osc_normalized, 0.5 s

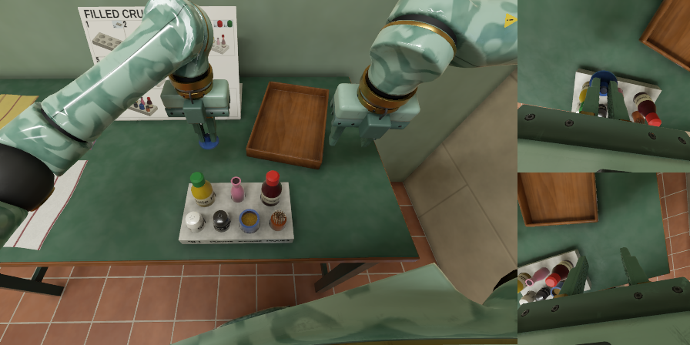R 391 -263 999, 20 -7 -98, -33 -95 0, 50. L 505 -1 964, 1 0 -100, -25 -97 0, 13. Base. Head -15 56. Camera 149 -19 1326, 54 -14 -83, -26 -97 0

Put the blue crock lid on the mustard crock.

[0.000, 0.000, 0.000, 0.000, 0.000, 0.000, 0.09, -0.554, -0.159, 0.098, 0.000, 0.000, 0.000, 0.83, 0.000, 0.000, 0.000, 0.000, 0.000]
